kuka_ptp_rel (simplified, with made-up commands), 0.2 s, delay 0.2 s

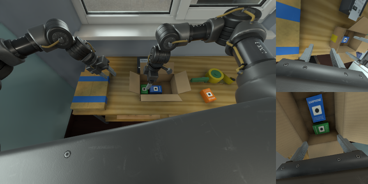R joints 85 30 -99 115 -70 -10 93, 456 -138 146, 4 19 -98, -99 17 -1, 93. L joints 82 27 -87 99 -68 5 -29, 506 79 190, -8 -42 -91, -16 -89 43, 54. Torso joints 793. Base. Camera 113 -12 689, 45 -9 -89, -19 -98 0

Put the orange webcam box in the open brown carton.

R: PTP_REL {A1 4.55, A2 5.68, A3 -5.54, A4 4.80, A5 0.64, A6 0.31, A7 -2.96}
R: GRIP(110.0)
L: PTP_REL {A1 -0.27, A2 0.11, A3 -0.13, A4 -0.17, A5 0.23, A6 -0.11, A7 -0.36}
SET_torso({t1 2.5})
